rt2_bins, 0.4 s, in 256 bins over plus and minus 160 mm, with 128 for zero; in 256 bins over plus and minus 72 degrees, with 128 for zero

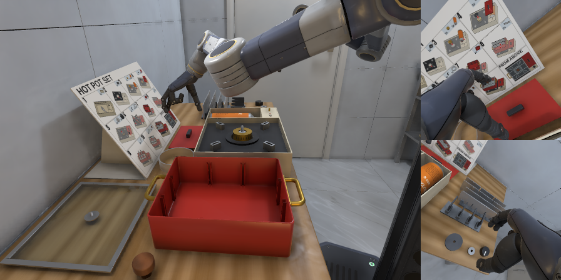R 441 -371 192, 0 -1 -100, 97 26 0, 69, tips 15 5 124, 24 88 126, 6 88 125, -10 40 65, -21 39 59. L 640 24 120, -1 0 -100, -94 -34 1, 96, tips 15 12 123, 24 -106 124, 6 -107 125, -10 -40 66, -21 -40 60. Base. Camera 159 734 399, 42 -80 -43, -89 -45 -5

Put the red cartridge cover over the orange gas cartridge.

0 127 126 127 128 128 128 73 128 128 128 128 128 128 128 128 128 128 128 128 128 128 128 128 126 128 128 128 128 0 128 128 128 128 128 128 128 128 128 128 128 128 128 128 128 127 127 128
